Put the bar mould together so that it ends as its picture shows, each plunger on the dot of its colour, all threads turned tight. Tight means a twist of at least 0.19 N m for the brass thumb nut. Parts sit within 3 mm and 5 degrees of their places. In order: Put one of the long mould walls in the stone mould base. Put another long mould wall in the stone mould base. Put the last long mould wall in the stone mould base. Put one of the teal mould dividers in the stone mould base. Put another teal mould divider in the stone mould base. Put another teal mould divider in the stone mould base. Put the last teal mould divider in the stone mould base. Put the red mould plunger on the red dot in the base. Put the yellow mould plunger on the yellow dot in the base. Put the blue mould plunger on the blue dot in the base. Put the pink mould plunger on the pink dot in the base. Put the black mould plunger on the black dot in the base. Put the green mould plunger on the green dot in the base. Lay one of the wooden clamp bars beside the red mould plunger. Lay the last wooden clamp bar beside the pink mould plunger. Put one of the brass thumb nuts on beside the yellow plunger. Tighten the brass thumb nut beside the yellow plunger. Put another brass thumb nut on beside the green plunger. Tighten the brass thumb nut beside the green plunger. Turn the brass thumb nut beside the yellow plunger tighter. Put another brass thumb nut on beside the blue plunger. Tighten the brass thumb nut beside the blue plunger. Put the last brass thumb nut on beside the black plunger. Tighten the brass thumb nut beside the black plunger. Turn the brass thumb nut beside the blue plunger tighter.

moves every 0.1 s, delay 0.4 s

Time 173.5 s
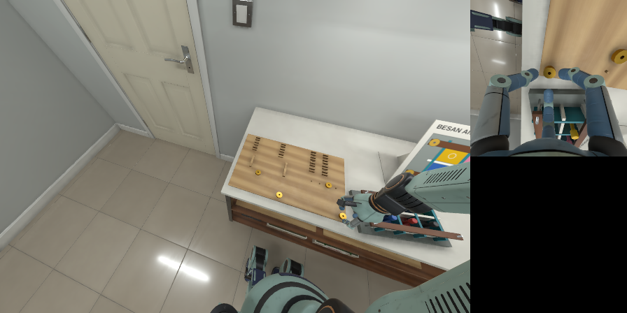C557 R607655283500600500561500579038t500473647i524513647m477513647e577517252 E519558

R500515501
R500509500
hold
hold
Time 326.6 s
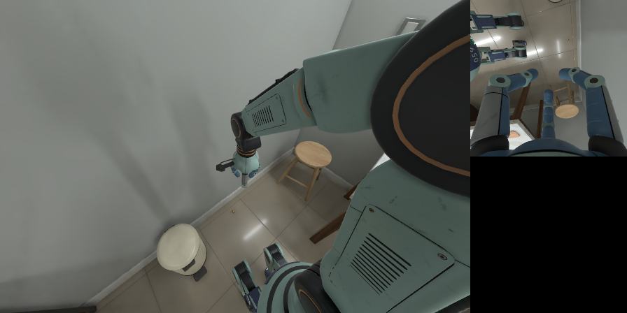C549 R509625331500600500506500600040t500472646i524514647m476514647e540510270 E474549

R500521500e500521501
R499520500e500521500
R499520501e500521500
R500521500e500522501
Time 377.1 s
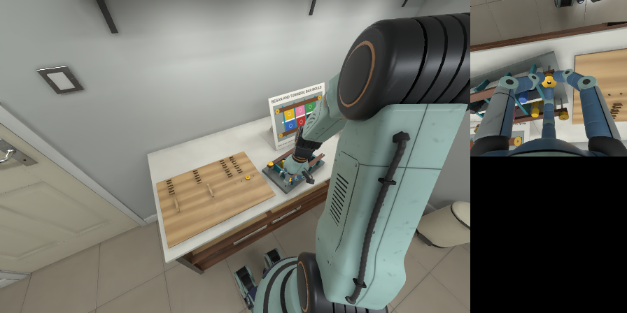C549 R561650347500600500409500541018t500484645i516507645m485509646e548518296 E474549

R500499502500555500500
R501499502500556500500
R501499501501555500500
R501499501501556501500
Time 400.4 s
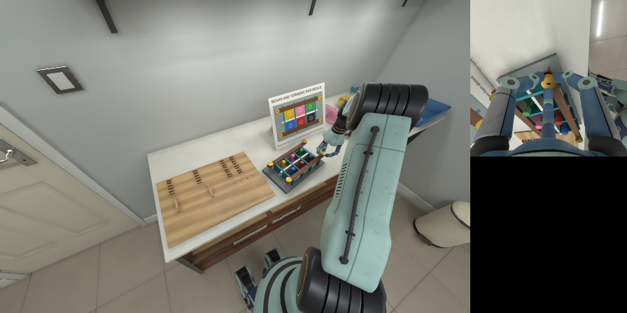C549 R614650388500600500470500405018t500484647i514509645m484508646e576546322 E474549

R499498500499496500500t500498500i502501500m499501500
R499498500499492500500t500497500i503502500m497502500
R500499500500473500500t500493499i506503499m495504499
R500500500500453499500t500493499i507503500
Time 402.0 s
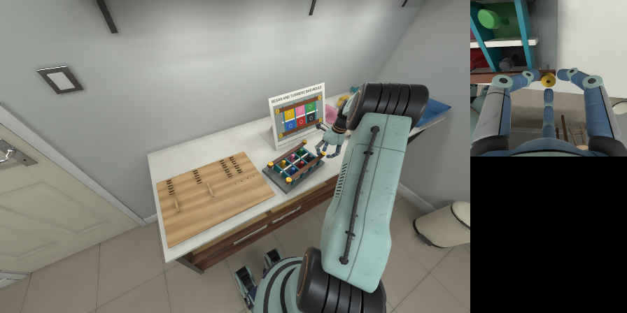C549 R614650388500600500596500530035t500475647i521512646m478513646e576546322 E474549

R500500500500440500500
R500500500500441500500
R500500500499441500500
R500500500499441499500
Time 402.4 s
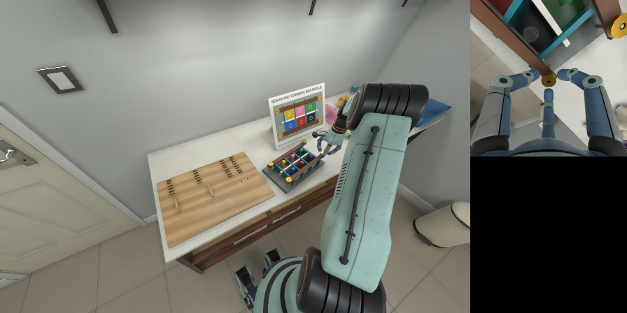C549 R614650388500600500537500593035t500475647i521512646m478513646e576546322 E474549

R500500500500441499500
R500500500500442500500
R500500500499441500500
R500500500499441499500
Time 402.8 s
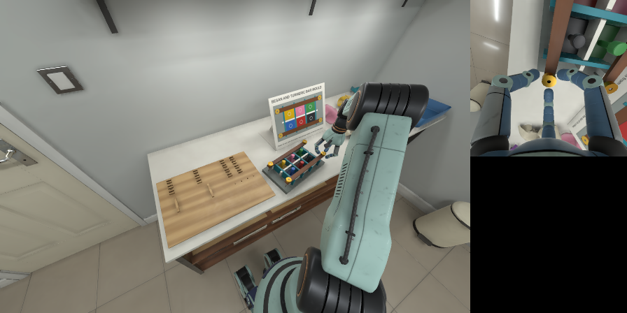C549 R614650388500600500451500587035t500475647i521512646m478513646e576546322 E474549

R500500500500440499500
R500500500500441500500
R500500500499441500500
R500500500499445500500
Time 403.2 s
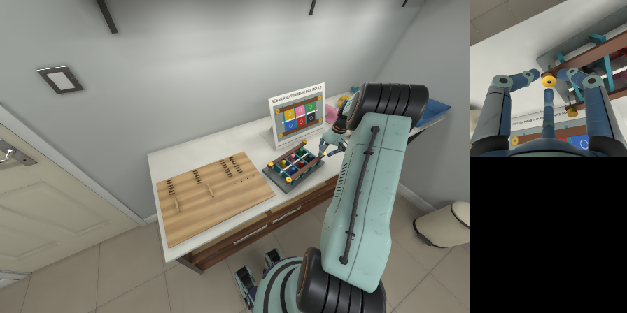C549 R614650388500600500402500518035t500475647i521512646m478513646e576546322 E474549

R500500500500466500500
R500500500500487500500
hold
hold
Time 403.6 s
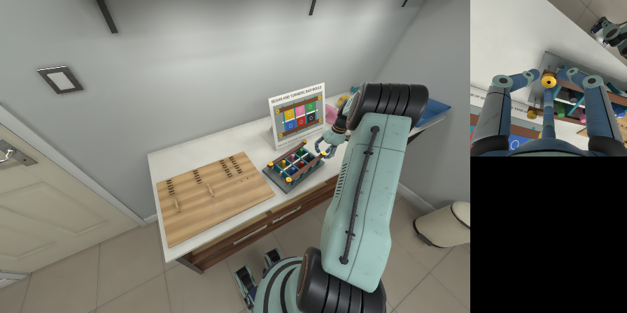C549 R614649388500600500422500437035t500475647i521512646m478513646e576546322 E474549

Rt500506499i496498500m504498500
hold
Rt500505500i496498500
Rt500504500i496498500m504498500
Rt500504500i496498500m504498500
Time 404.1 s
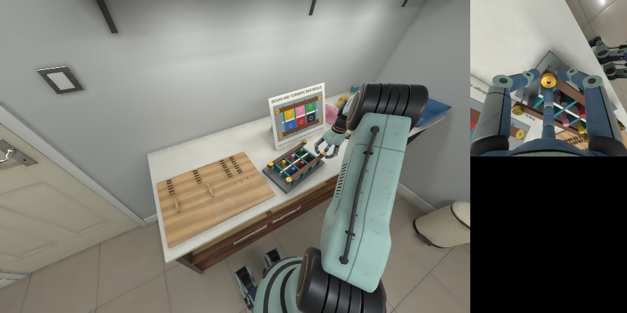C549 R614649388500600500430500428034t500475647i521512646m478513646e576546322 E474549

Rt500499500i496498500m504498500
Rt500504499i495497498m504497498
Rt500513494i485491491m515491491
Rt500521489i476486483m525486484
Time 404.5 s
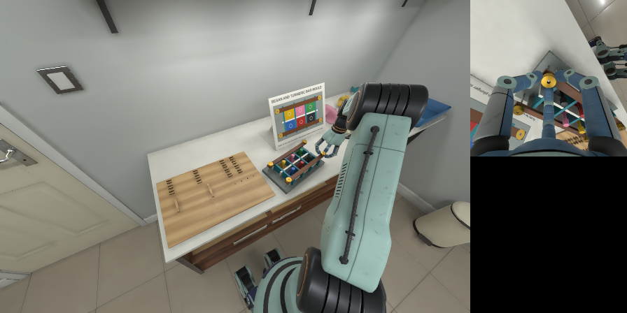C549 R614649388500600500430500428023t500481647i517510647m482510647e576546322 E474549

Rt500521489i476486483m525486484
R500500499500504500500t500515492i481489488m519490489
R500500499501523500500
R500499499501544500500t500516492i480488487m520490488
R500499499500554500500t500519490i477487485m523488486
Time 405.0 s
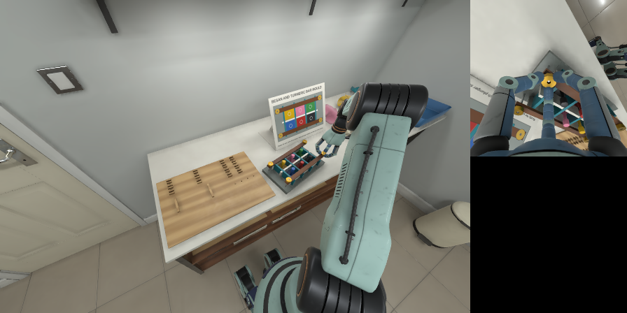C549 R614650388500600500430500428018t500483646i515508646m485508646e576546322 E474549

R500500500500556500500t500521488i474485482m525487483
R500500500500557500500t500522488i473484481m526486482
R500499500501555501500
R500499500501556501500
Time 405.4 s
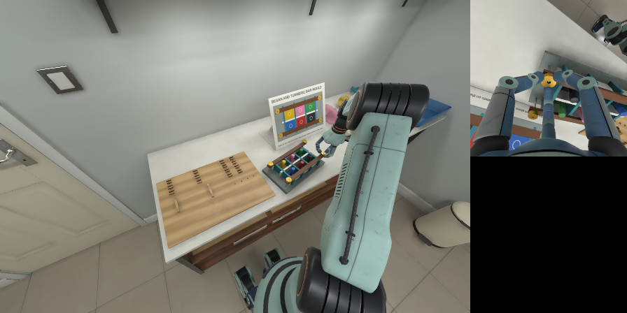C549 R614650388500600500403500474018t500483646i515508646m485508646e576545322 E474549

R500500500500555500500
R500500500500555500500
R500499500501556500500
R500499500501555500500
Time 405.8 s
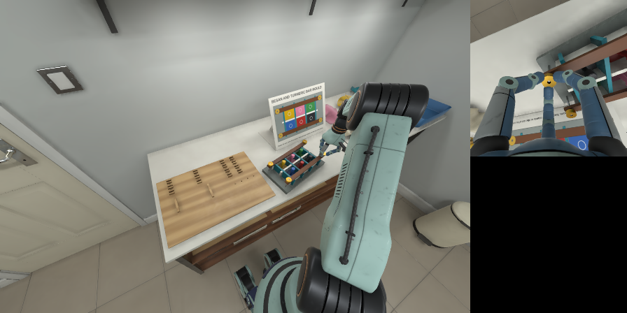C549 R614650388500600500417500555018t500484646i515508646m485509646e576545322 E474549

R500500500501557500500
R500500500501556501500
R500499500500556501500
R501499501500555500500
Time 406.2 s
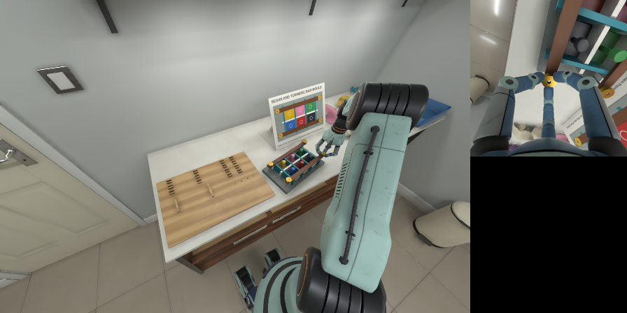C549 R614650388500600500484500599018t500484646i515508646m485509645e576545322 E474549

R501500501501555500500
R501499500501555500500
R501499500501556500500
R501500500500556500500
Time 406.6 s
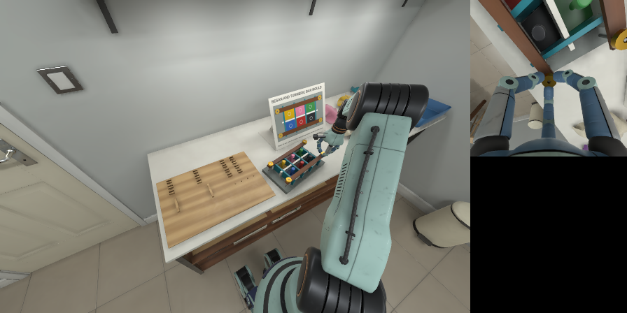C549 R614650388500600499563500578018t500483646i515508646m485508645e576546322 E474549

R501500500500557500500
R501500500501556500500
R501499500501555500500
R501499500500555500500
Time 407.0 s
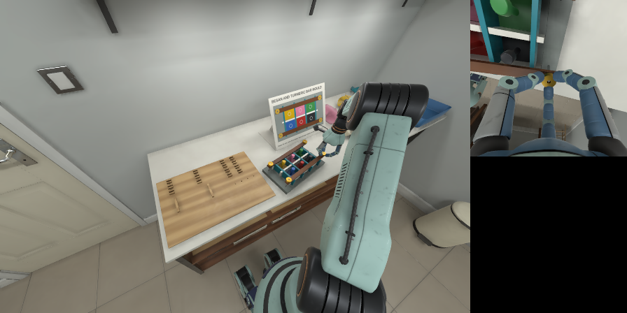C549 R614650388500600500600500507018t500483646i515508646m485508645e576546322 E474549

R501500500500556500500
R501500500501556500500
R501499499501557500500
R501499499500556500500i472485480m526487483
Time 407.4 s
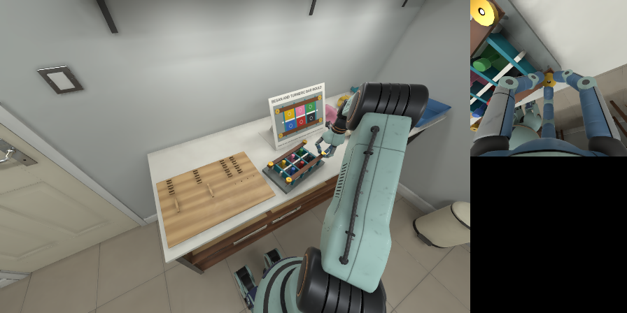C549 R614650388500600500572500431018t500483646i515508646m485508645e576546322 E474549

R501500499500551500500
R501500499500532500500
R501499499500512500500
hold
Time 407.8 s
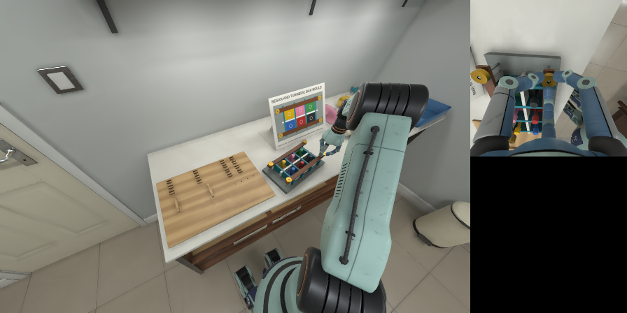C549 R614650388500600500497500400018t500483646i515508646m485508645e576546322 E474549

hold
R501499499500498500500t500516491i479487486m521490488
R501499499500496500500t500506498i492495497m507496497
R501499499500496500500t500499500i501500500m499500500
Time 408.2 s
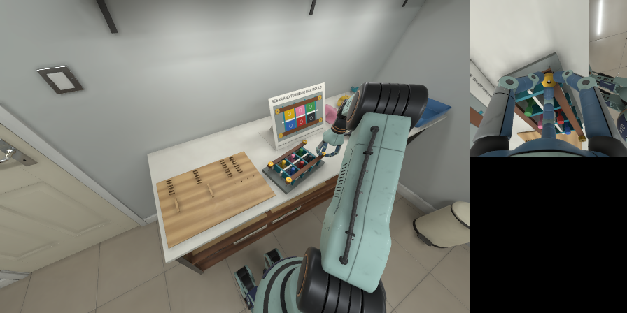C549 R614650388500600500468500405018t500484646i515509646m485508646e576546322 E474549

R500500499500492500500t500497500i503501500m498502500
R500500499500473500500t500496499i504502499m497503499
R500500500499452500500t500494500i506503500m496504500
R500500500499442500500
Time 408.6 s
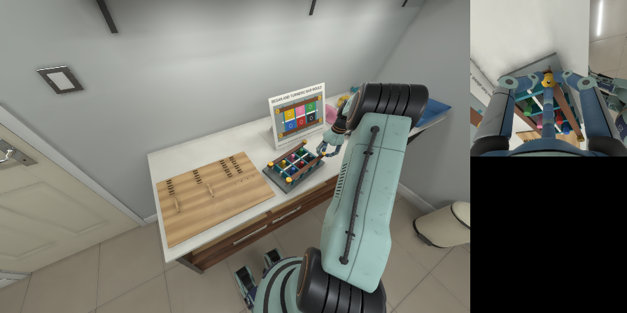C549 R614650388500600500471500404021t500482647i515509647m483509646e576546322 E474549

R500500500500440500500
R500500500500440500500i501501500
R500500500500441499500
R500500500500441499500
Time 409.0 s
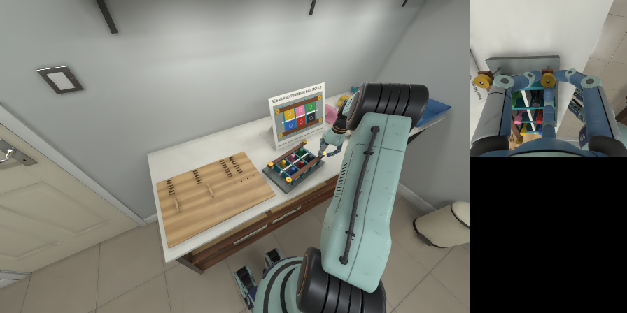C549 R614650388500600500530500405032t500476646i521512646m479512646e576546322 E474549

R500500500499441500500
R500500500499441500500
R500500500499440500500
R500500500500439500500
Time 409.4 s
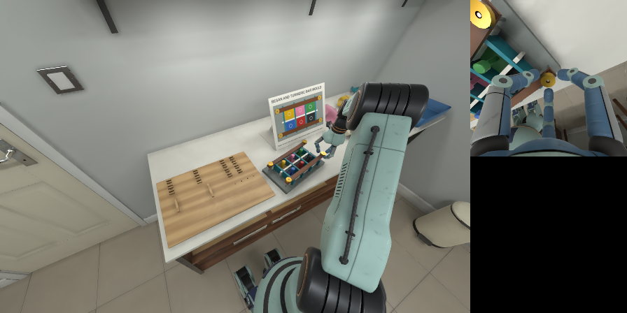C549 R614650388500600500593500464034t500475647i522513646m478513646e576545322 E474549

R500500500500440500500
R500500500500441499500
R500500500499441499500
R500500500499441500500
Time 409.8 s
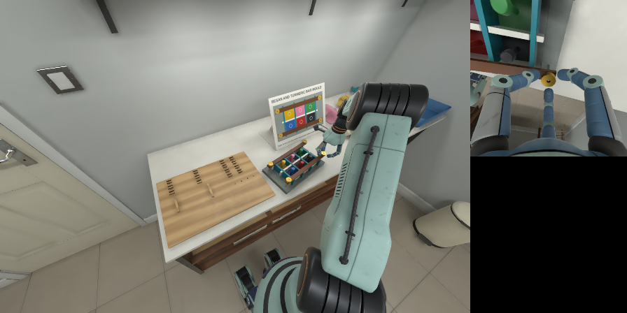C549 R614650388500600500587500550034t500475647i522513646m478513646e576546322 E474549

R500500500499441500500
R500500500500441500500
R500500500500441500500
R500500500499440499500
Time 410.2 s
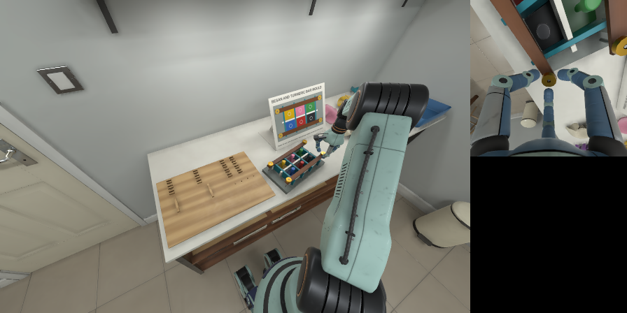C549 R614650388500600500515500599034t500475647i522513646m478513646e576545322 E474549

R500500500499440499500
R500500500500441500500
R500500500500441500500
R500500500500440499500
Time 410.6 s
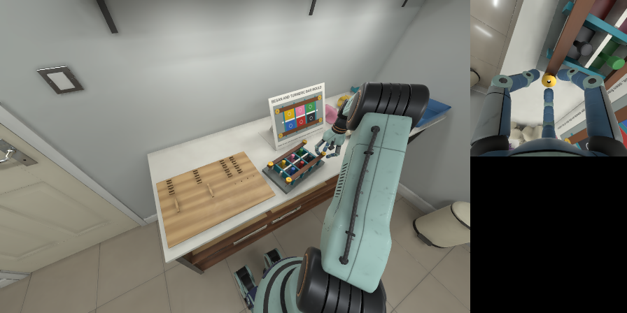C549 R614650388500600500433500574034t500475647i522513646m478513646e576546322 E474549

R500500500499441499500
R500500500499441500500
R500500500500445500500
R500500500500465500500
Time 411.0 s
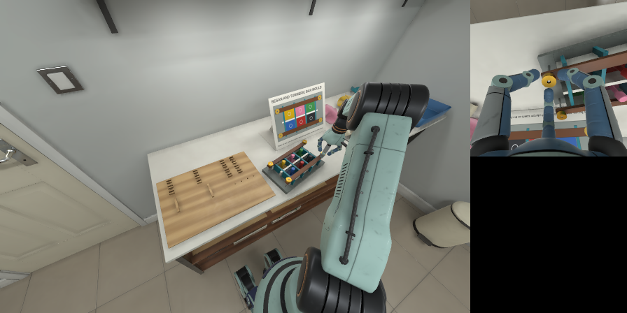C549 R614650388500600500400500495034t500475647i522513646m478513646e576545322 E474549

R500500500500487500500
hold
hold
Rt500505500i496498500m504498500
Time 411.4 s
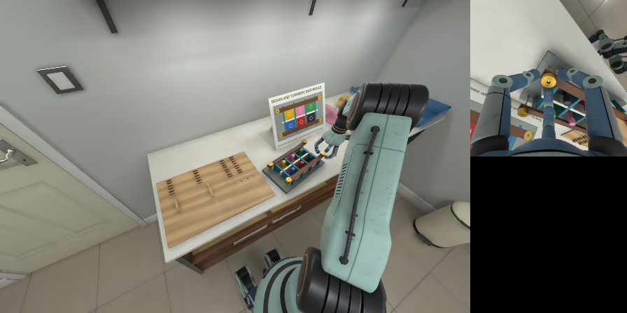C549 R614650388500600500429500429034t500475647i522513646m478513646e576546322 E474549

hold
Rt500505500i496498500m504498500
Rt500505500i496498500m504498500
Rt500505500i496498500m504498500
Rt500503500i496497500m504497500
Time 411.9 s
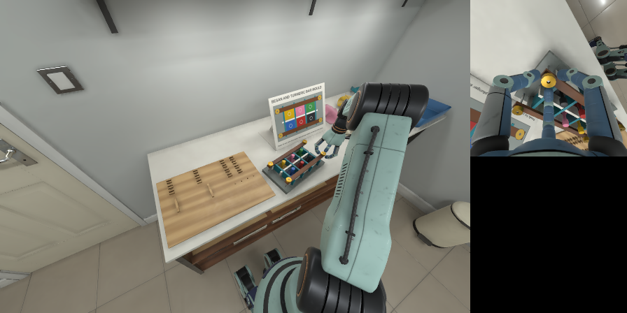C549 R614650388500600500431500428028t500479647i519511646m481511646e577546322 E474549

Rt500504498i495497498m505496498
Rt500513493i484490490m516490490
Rt500521488i475485482m526485482
Rt500523487i473484481m527484480
R500499500500503500500
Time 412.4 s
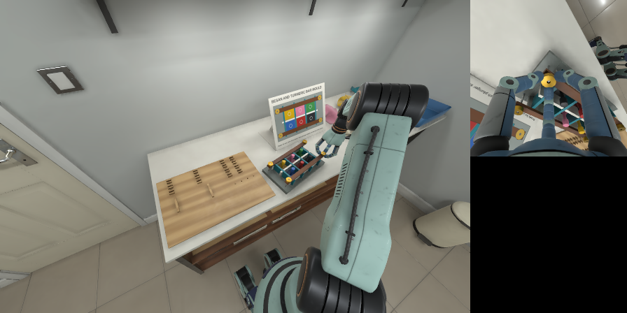C549 R614650388500600500430500428021t500482647i516510647m483510647e577546322 E474549

R500499500500523500500
R500499500500544500500
R500499500500554500500
R500499500501555500500
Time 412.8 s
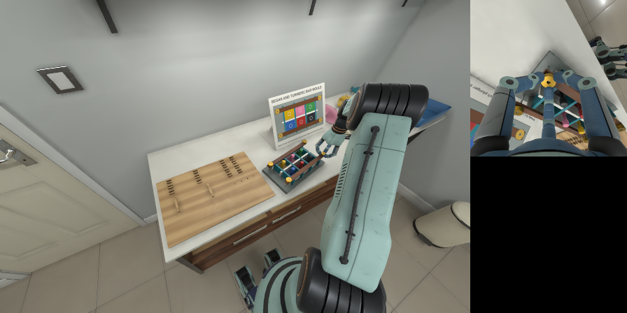C549 R614650388500600500429500429018t500484646i514509646m485510646e577546322 E474549

R500499500501556500500
R500499500500555500500i475484482m524482482
R501499500500556501500
R501499500501556501500
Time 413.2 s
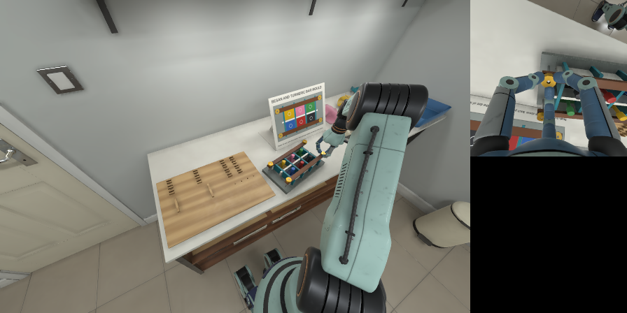C549 R614650388500600500400500495018t500484646i514509646m486510646e576545322 E474549

R501499500501556500500
R501499500500555500500
R501499500500555500500
R501499500501555500500
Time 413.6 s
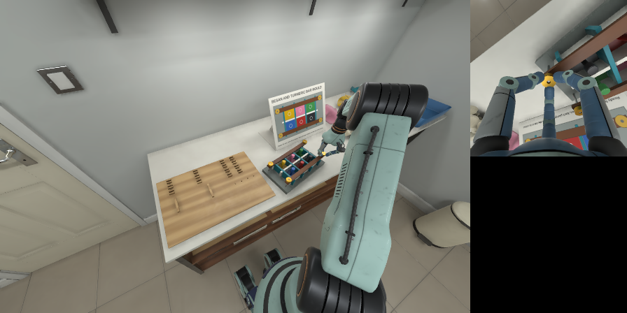C549 R614650388500600500429500571018t500484646i515509646m486510646e576546322 E474549

R501499500501556500500
R501499500501556501500
R501499500501555500500m523481482
R501499500501556500500
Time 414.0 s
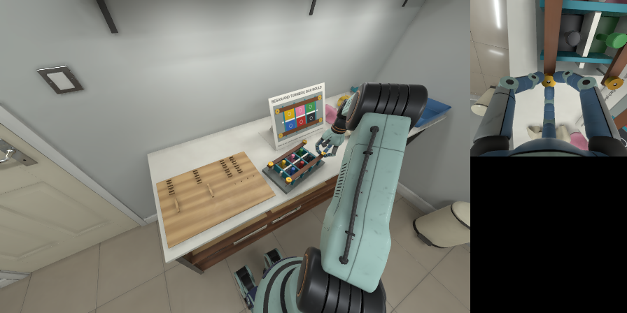C549 R614650388500600500504500600018t500483646i515509646m486510646e576546322 E474549

R501499500501556500500
R501499499500556500500
R501499499500555500500
R500500499501555500500
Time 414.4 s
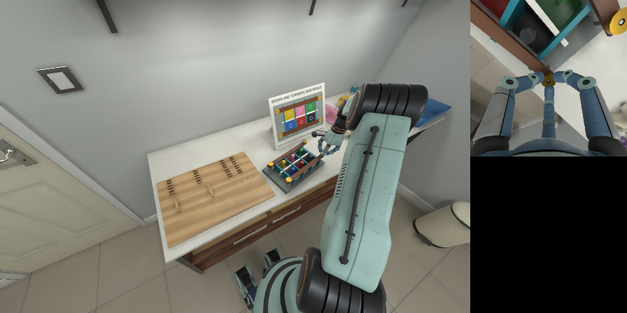C549 R614650388500600500577500564018t500483646i515508646m486509646e576546322 E474549

R500499499501556500500
R500499500501556500500
R500500500500555500500
R500499499500554500500
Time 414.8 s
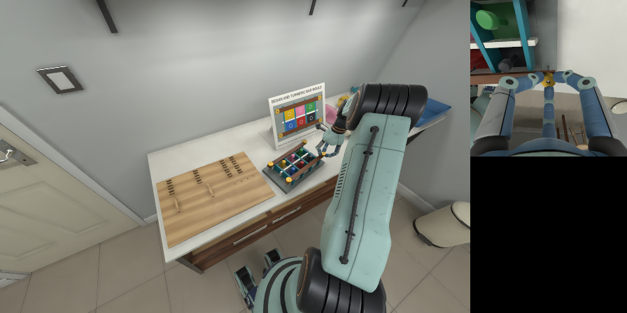C549 R614650388500600500599500486018t500483646i515509646m486509646e576546322 E474549

R500499500501555500500
R500499500501556500500
R500499500500555500500
R500500500500553501500
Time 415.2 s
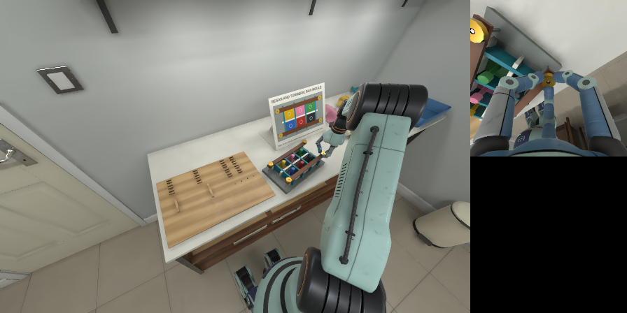C549 R614650388500600500557500418018t500483646i514509646m486509646e576546322 E474549

R500499500500533500500
R500499500500511500500m523480482
R500499500500502500500
hold
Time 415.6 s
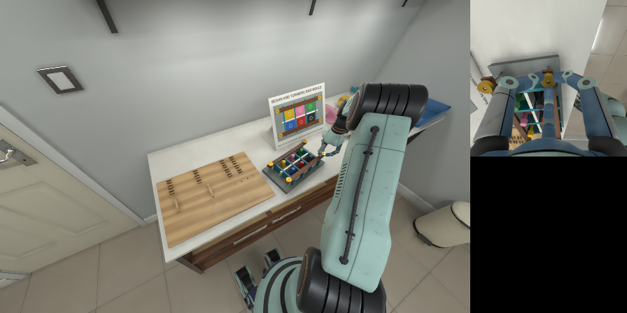C549 R614650388500600500479500402018t500483646i514509646m486509646e576546322 E474549

hold
hold
hold
hold
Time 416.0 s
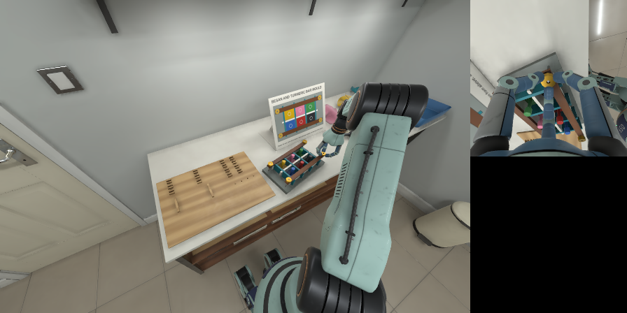C549 R614650388500600500469500405018t500483646i514509646m485509646e576546322 E474549

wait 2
R500498500500498500500t500512494i487491492m512490492
R500499500500497500500t500499500i499500500m501500500
R500499500500497500500t500498500i502501500m498501500
R500499500500493500500t500496500i503502500m497502500
R500500500500474500500t500494500i505503500m495503500
R500500500500453500500i505502500
R500500500499442499500
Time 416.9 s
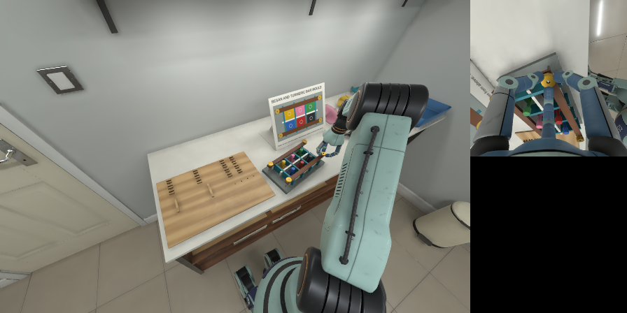C549 R614650388500600500472500404021t500482646i515510646m484510646e576546322 E474549

R500500500499440499500
R500500500499441500500
R500500500500441500500
R500500500500440500500
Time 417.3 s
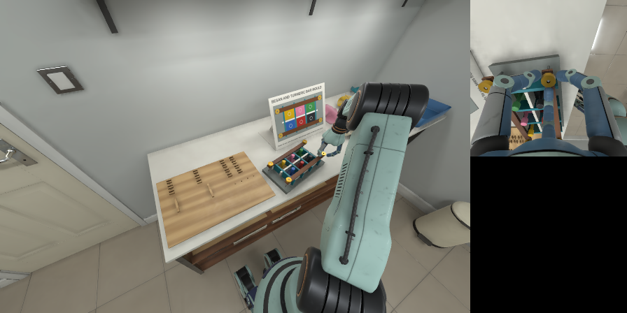C549 R614650388500600500520500402032t500476647i520512646m479512646e576546322 E474549

R500500500499440500500
R500500500499441500500
R500500500500441500500
R500500500500442500500
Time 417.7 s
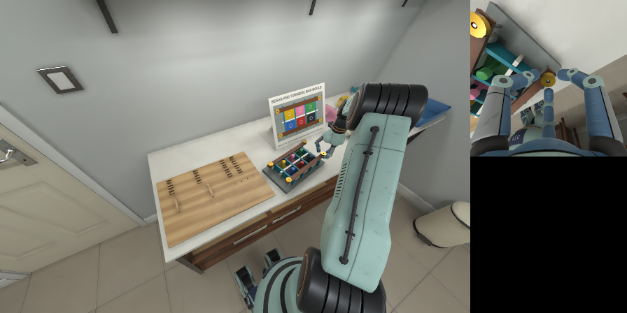C549 R614650388500600500589500454034t500475647i522513646m478513647e576545322 E474549

R500500500500441500500
R500500500499440499500
R500500500499439499500
R500500500499440500500
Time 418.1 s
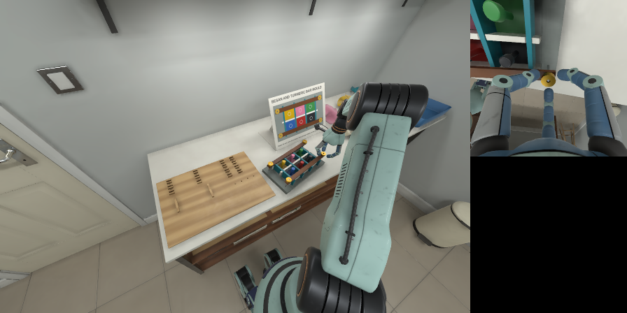C549 R614650388500600500592500539034t500475647i522513646m478513647e576545322 E474549

R500500500499441500500
R500500500500441500500
R500500500500440500500
R500500500500440500500
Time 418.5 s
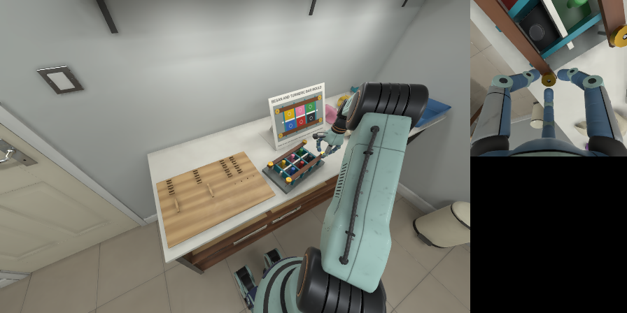C549 R614650388500600500527500596034t500475647i522513646m478513647e576546322 E474549

R500500500499441499500
R500500500499440499500
R500500500500440500500
R500500500500441500500
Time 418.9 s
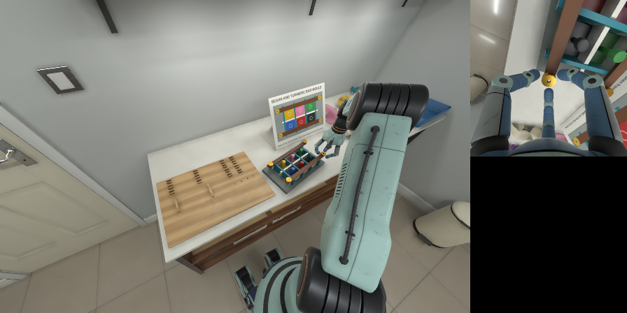C549 R614650388500600500443500582034t500475647i522513646m478513647e577546322 E474549

R500500500500441499500
R500500500500441499500
R500500500499444500500
R500500500499466500500
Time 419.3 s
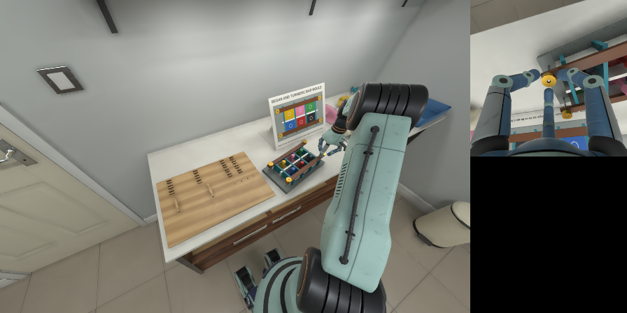C549 R614650388500600500400500507034t500475647i522513646m478513647e577546322 E474549

R500500500500488500500
hold
hold
hold
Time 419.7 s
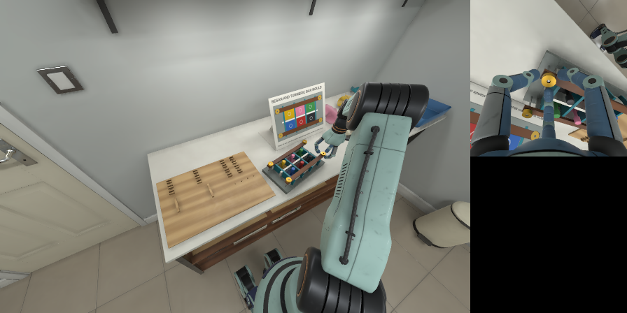C549 R614650388500600500427500432034t500475647i522513646m478513647e577546322 E474549

hold
R500501500
hold
R500501500
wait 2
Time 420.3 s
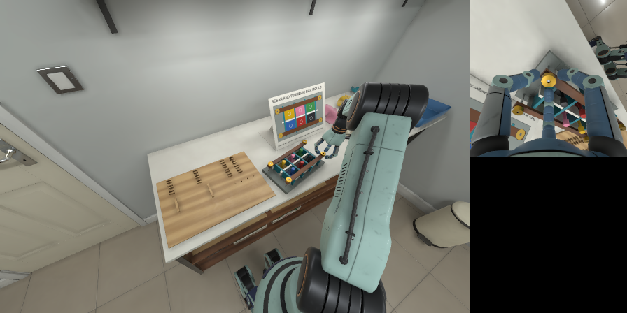C549 R614650388500600500430500429034t500475647i522513646m478513647e576546322 E474549

hold
Rt500505500i497498500m504497500
hold
Rt500505500i496498500m504497500
Rt500505500i496498500m504498500
Rt500505500i496498500m504498500
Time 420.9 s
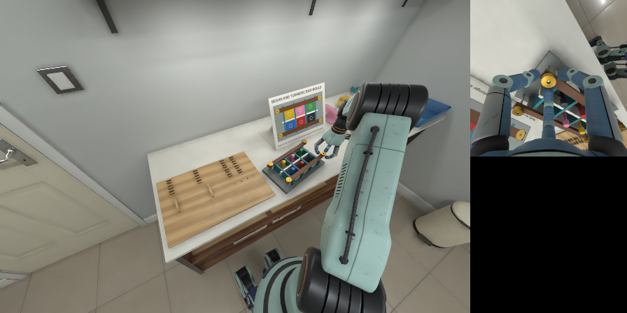C549 R614650388500600500430500429032t500476647i521512646m479512647e577546322 E474549

Rt500499500i496498500m501500500
Rt500499499i499499500
Rt500511495i490494495m512493494
Rt500520491i481489488m522487487
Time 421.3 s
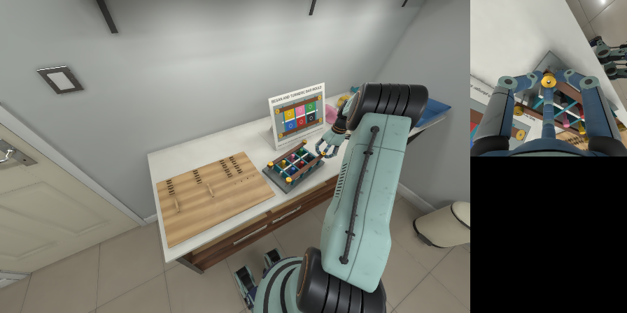C549 R614650388500600500430500429022t500482647i517510646m483510647e576546322 E474549

Ri480489488m522488487
R500500500500512500500
R500500499500534500500
R500500499500549500500t500517491i479489487m522486486
R500500500500555500500i478490487
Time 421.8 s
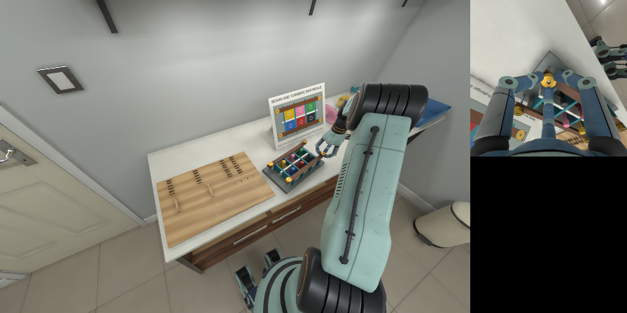C549 R614650388500600500430500429019t500483646i515508646m484509646e576546322 E474549

R500500500501556500500t500519490i476489485m524484483
R500499500501556500500t500521488i473488482m526482481
R500499500500556500500t500522488i472488481m527481480
R500500500500556501500
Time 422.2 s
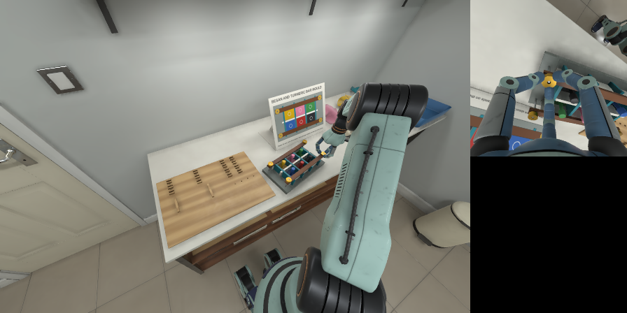C549 R614650388500600500403500474018t500484646i515507646m485510646e577546322 E474549

R500500501501555501500i471488481
R500499501501557500500
R500499501500557500500
R501500501500555500500
